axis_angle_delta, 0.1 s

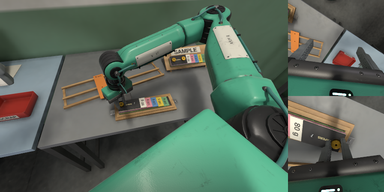R 449 -144 54, 0 0 -100, -14 99 0, 24. L 462 152 319, 0 0 -100, 0 100 0, 110. Base. Camera 118 -43 512, 53 -36 -77, -56 -83 0

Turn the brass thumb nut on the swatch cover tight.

right position: 0.1 0.0 0.0; rotation: -0.01 0.01 -1.00 27.0; gripper: 0.0
left position: 0.0 0.0 0.0; rotation: 0.89 -0.46 -0.03 0.1
base: 0.0 0.0 0.0
